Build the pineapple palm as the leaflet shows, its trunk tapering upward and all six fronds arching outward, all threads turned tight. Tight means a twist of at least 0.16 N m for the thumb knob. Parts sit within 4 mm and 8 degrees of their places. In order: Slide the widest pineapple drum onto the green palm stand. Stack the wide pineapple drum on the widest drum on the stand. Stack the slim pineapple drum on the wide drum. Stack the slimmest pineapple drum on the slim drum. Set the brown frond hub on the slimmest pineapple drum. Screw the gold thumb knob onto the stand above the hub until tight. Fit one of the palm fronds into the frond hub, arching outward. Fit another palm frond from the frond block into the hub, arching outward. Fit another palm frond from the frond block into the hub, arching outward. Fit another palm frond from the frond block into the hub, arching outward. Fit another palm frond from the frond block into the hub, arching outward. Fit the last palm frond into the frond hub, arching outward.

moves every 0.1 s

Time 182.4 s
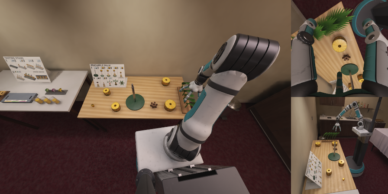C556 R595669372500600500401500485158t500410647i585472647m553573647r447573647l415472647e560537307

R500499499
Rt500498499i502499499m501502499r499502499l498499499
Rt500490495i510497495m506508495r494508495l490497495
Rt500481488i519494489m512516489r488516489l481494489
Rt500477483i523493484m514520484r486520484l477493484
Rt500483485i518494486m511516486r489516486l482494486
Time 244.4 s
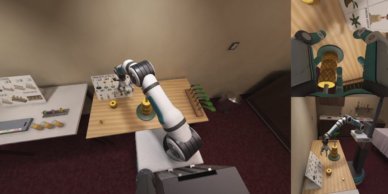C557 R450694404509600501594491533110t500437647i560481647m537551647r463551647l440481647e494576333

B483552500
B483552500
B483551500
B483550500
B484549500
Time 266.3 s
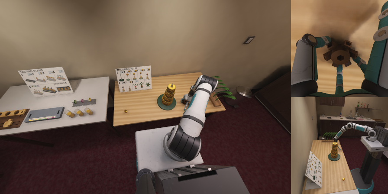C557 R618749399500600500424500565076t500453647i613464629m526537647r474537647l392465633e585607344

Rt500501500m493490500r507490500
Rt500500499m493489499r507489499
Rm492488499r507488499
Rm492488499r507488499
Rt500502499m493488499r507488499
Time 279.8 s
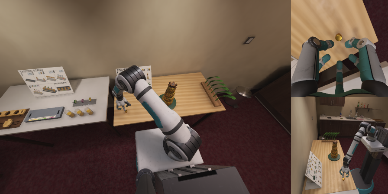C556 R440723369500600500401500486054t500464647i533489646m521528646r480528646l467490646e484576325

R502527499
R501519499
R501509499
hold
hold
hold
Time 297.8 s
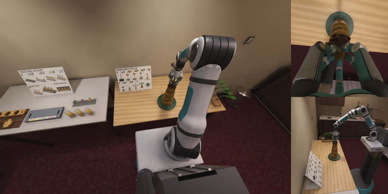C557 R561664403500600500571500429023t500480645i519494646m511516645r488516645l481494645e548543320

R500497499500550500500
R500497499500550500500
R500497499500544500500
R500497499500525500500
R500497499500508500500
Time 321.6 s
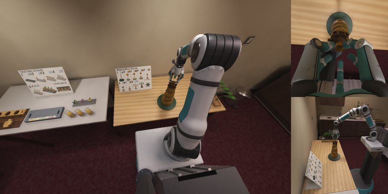C556 R561654403500600500575500434048t500467647i530488646m520525646r483527646l469492647e547540316

R501472500
R501478499t500497500
R500487499m500502500
hold
hold
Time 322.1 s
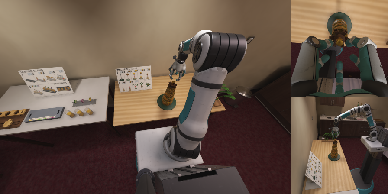C556 R561646403500600500575500434060t500462647i536488647m522531647r478531647l464489646e547538312

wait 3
R501500498
hold
R501500499
hold
hold
R501496501500494498500t500502500i498501500m499498500r501498500l501500500
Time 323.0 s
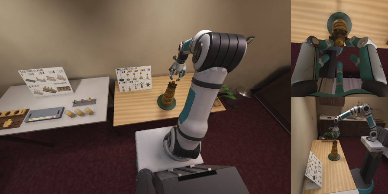C556 R561647403500600500575500434060t500462647i536488647m522531647r478531647l464489646e547538313

R502493503499487496500t500505500i495502500m497495500r503496500l505501500
R503489506498482493500t500509500i492503500m495493500r505493500l508502500
R504487508498478491500t500505500i495502500m497495500r503496500l506502500
R504486509498477490500t500505500i495502500m497495500r503496500l505502500
R504486508498478491500t500501500i499501500m499499500r500499500l501500500
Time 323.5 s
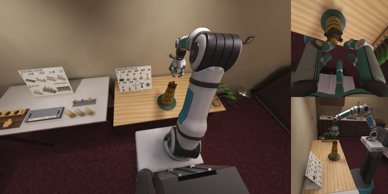C556 R563641407514599499592487464044t500470647i529491647m518524647r482525647l471491647e545538314

R503488506498484493500t500505498i493502497m496494497r504494497l506502497
R502492503498490495500t500501500i498501500m499499500r501499500l501500500
R501496501t500502499i497501499m498498499r501498499l502501499
Rt500506498i492503497m494493497r505493497l508503497
Rt500512495i484505492m489486492r510486493l516505493
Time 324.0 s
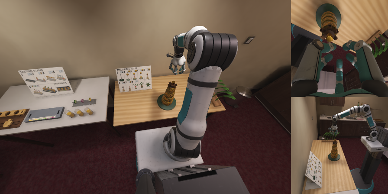C556 R564638409522598500596479481034t500474645i523493645m515520645r485521645l475492645e543539314

Rt500511495i485505492m490486492r510487493l516505493
Rt500495503i507498504m505506504r496506504l493498504
Rt500490505i513496507 B501496500
Rm508511506l488496506 B503489500
B505481500
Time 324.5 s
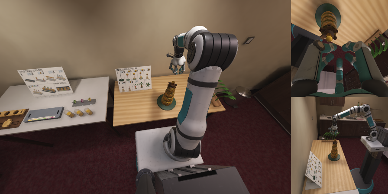C556 R565637409522598500596479481034t500474646i523493646m514520646r485520646l476492646e545539315

B506473500
B508465500
B510459501
B512453501
B513448500
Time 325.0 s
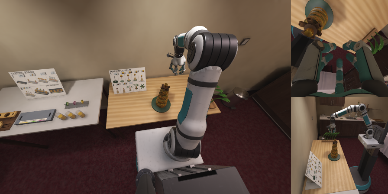C556 R565638409522598500596479481037t500473647i525492647m516521647r484522647l475492647e544539315

B514443500
B515439501
B516436501
B517434500
B517433500
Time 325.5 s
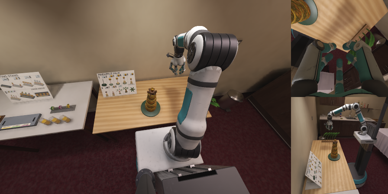C556 R564638409522598500596479481037t500473647i525492647m516521647r484522647l475492647e543539315

B516432501
B516433501
B516435500
B516437500
B515440501
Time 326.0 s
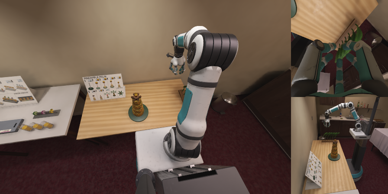C556 R564638409521598500596479481037t500473647i525492647m516521647r484522647l475492647e543539314

R500499499 B514445501
B512450500
B511456500
B509462500
B507469500
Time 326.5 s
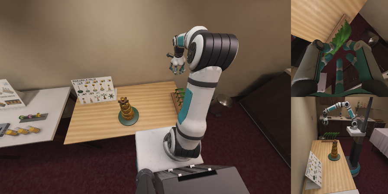C557 R564638409521598500596479481037t500473647i525492647m516521647r484522647l475492647e543539314

B506477500
B504485500
B502492500
hold
hold
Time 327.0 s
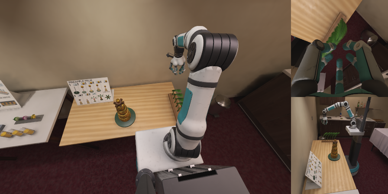C557 R564638409521598500596479481037t500473647i525492647m516521647r484522647l475492647e543539314

hold
hold
hold
R503510500497495498500
R504523501494490496500
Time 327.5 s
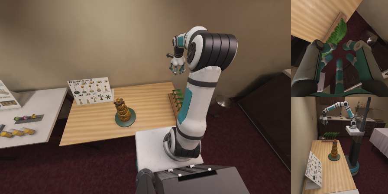C556 R565639409523597499596477484037t500473647i525492647m516521647r484522647l475492647e543539316

R500537504491485495500
R495546507489480494500
R488550509488478494500
R482550510489477494500
R477549510491478495500
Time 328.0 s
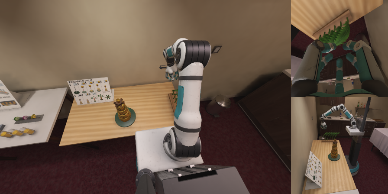C557 R560664413536593489591468525037t500473647i525492647m516521647r485522647l475492647e539553332

R474548510492478496500
R473548509492478496500
R474549508493477495500
R479550507493477493500
R486550506492476492500
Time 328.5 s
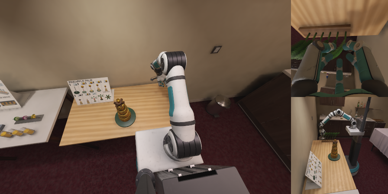C557 R547692418549587493568467565037t500473647i525492647m516522647r485522647l475492647e528572345

R496547506492476491500
R507544505492477489500
R517539504493480489500
R525533504494484490500
R529527502497490494500
